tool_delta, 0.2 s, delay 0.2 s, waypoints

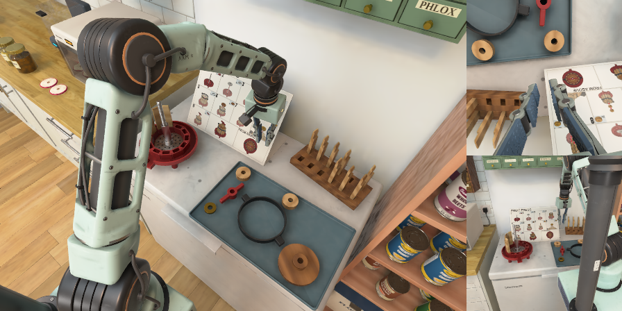R 100 628 595, 7 99 14, -88 0 47, 20. Base. Camera 815, 1 77 64, 100 -1 0

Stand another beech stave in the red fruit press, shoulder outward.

R481441506502502510500 B500501500
